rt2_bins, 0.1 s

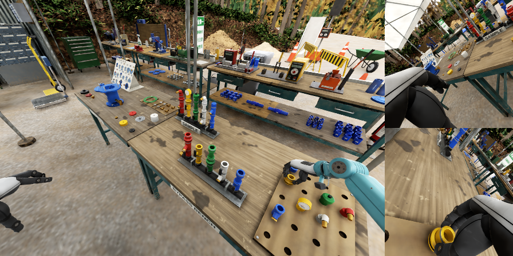R 440 -513 38, 0 0 -100, 98 18 0, 25, tips 15 27 124, 24 67 126, 6 68 125. L 373 389 229, 26 -2 -97, -96 10 -26, 96, tips 15 12 123, 21 -106 124, 4 -106 125. Base. Head -8 38. Camera 134 -12 620, 78 -11 -61, -14 -99 0

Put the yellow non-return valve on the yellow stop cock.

0 128 130 138 128 128 128 227 128 128 128 128 128 128 128 127 128 128 128 128 128 128 128 0 128 128 128 128 128 128 128 128 128 128 128 128 128 128
